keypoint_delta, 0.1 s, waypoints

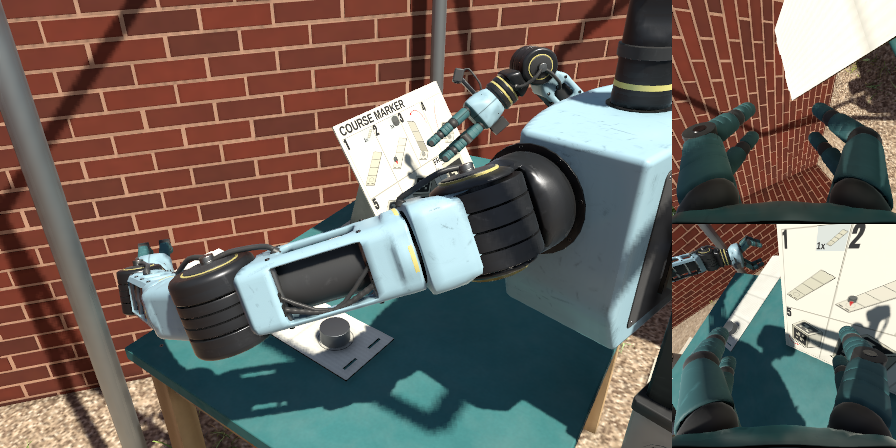R 182 354 950, -76 64 -12, 14 33 93, 112, tips 19 -66 131, 19 66 131, -19 66 131, -19 -66 131. L -364 537 843, -21 42 88, 10 91 -41, 58, tips 19 37 131, 19 -38 131, -19 -38 131, -19 37 131. Base. Camera 578, -2 47 88, 100 5 0

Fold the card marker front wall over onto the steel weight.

R500500500500499500500499500 L521522527499497501500505498t500499500i500500500m500501500r500499500 B500501500
